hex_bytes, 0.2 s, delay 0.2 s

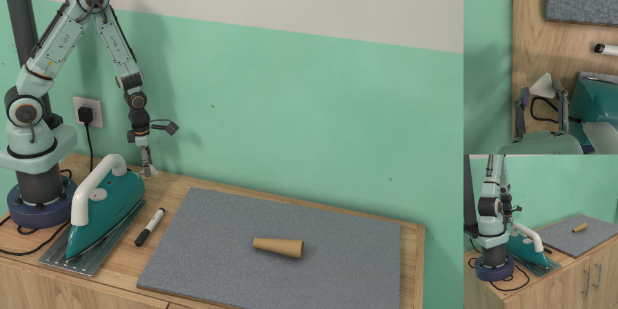R -205 803 1186, 9 100 0, 8 0 -100, 43. Camera 864, 1 54 84, 100 -2 0

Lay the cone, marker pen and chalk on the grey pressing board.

9CE8CD8217FC7F36C9A2E
